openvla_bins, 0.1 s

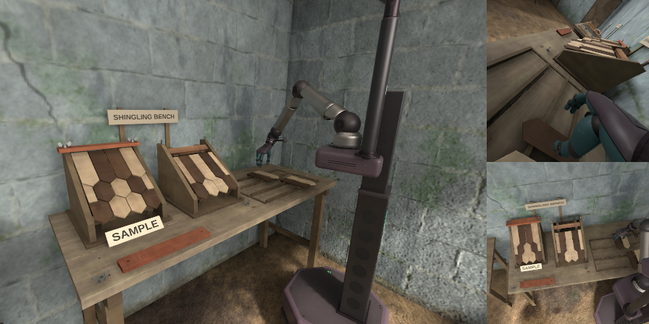R 132 14 1536, -8 95 29, -71 15 -69, 63, tips 15 8 124, 24 86 126, 6 86 125, -10 40 66, -21 39 60. Base. Camera 1264, 4 -97 -25

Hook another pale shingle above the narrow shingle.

137 135 143 126 129 126 167 128 128 128 128 128 128 128 128 128 128 128 128 128 128 128 128 128 128
